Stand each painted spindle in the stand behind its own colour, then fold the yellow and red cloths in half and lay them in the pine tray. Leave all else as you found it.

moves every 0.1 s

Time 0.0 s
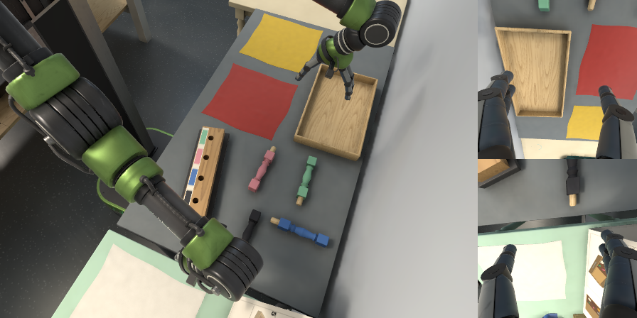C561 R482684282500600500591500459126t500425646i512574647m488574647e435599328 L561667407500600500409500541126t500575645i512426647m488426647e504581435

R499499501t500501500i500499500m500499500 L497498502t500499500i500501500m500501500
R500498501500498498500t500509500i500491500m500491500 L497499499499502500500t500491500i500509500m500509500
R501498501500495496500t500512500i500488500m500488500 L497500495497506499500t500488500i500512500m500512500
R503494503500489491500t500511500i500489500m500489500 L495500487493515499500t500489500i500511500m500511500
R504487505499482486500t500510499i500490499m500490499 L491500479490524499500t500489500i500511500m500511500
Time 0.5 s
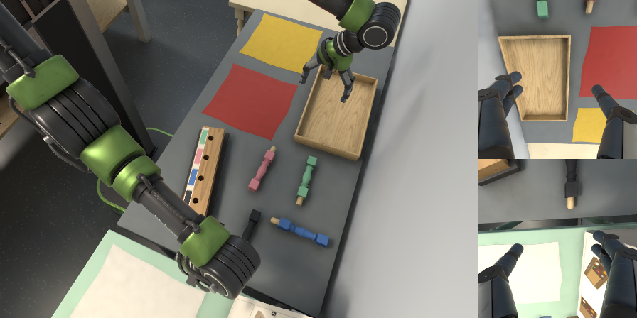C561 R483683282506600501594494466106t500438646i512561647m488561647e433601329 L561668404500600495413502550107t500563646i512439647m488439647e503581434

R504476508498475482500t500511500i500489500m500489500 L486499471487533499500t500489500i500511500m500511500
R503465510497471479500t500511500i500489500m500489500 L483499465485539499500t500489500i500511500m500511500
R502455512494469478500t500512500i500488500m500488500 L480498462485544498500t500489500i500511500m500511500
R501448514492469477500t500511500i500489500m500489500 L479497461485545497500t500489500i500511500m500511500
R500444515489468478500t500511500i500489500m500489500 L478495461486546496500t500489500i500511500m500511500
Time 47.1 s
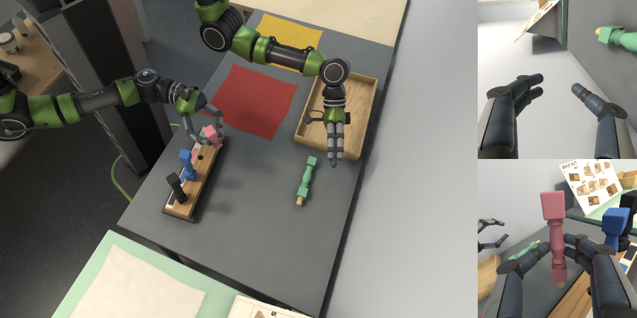C561 R482673366554522419416520449017t500482645i512516647m488515646e357649365 L564680353492520402523596517043t500531645i512470646m488470646e487649443

R462497504474485502500
R474509503482490501500
R485517503489494500500
R493519502t500511496i500490497m500492497
R497515501498499500500
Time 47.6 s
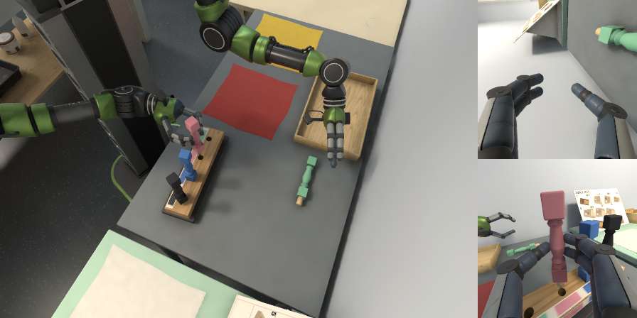C561 R470675367568499427427500432017t500482645i512516647m488515646e348644358 L564680353492520402523596517043t500531645i512470646m488470646e488649443

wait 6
R500500501
hold
hold
hold
R499501501
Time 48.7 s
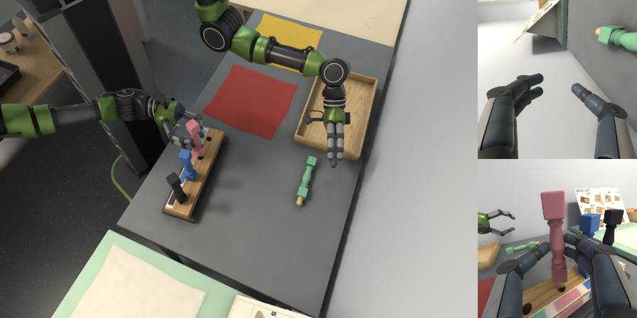C561 R470677367568499427427499432017t500482645i512517647m488515646e348645359 L564680353492520402523596517043t500531645i512470646m488470646e487649443

R499503502499500500500
R500504502
R500505501
R499506501
R499507500
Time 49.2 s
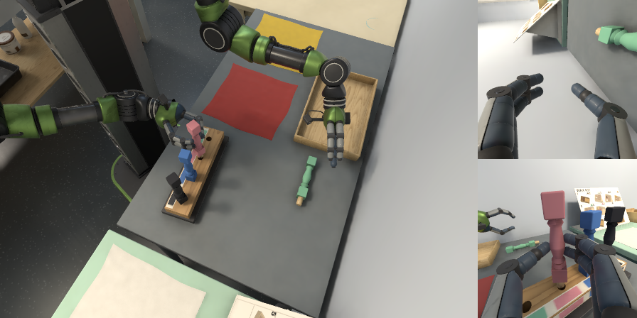C561 R470679367568498427427499432017t500482645i512517647m488515646e349645359 L564680353492520402523596517043t500531645i512470646m488470646e487649443

R499507501
R499507501
R499507501
R499507501500499501500
R500507501
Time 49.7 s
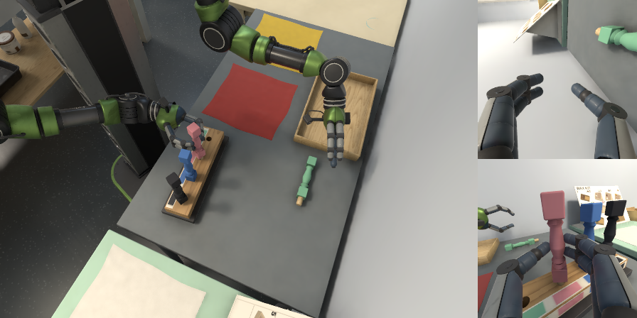C561 R470682367568498427427499432017t500482645i512517647m488515646e350645359 L564680353492520402523596517043t500531645i512470646m488470646e487649443

R499507500
R499507500
R499506500
R499506501
R499505501
